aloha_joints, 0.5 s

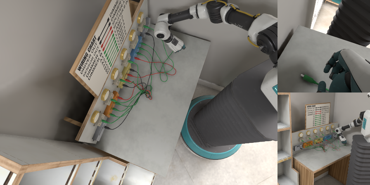R joints -15 60 55 -106 95 31, 122 -554 822, -20 -22 -95, -50 86 -10, 10, tips 18 29 106, 18 65 108, 7 43 74, -10 40 66, -22 39 60. Torso joints 449. Base. Camera 581 -51 1985, -8 -28 -96, -89 46 -6
[-0.268, 1.045, 0.958, -1.843, 1.660, 0.545, 0.10, 0.018, 0.029, 0.106, 0.018, 0.065, 0.108, 0.007, 0.043, 0.074, -0.010, 0.040, 0.066, -0.022, 0.039, 0.060, 0.449, 0.000, 0.000, 0.000]

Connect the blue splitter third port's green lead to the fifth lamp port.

[-0.272, 1.028, 0.918, -1.832, 1.609, 0.543, 0.11, 0.018, 0.029, 0.106, 0.018, 0.065, 0.108, 0.007, 0.043, 0.074, -0.010, 0.040, 0.065, -0.021, 0.039, 0.059, 0.449, 0.000, 0.000, 0.000]
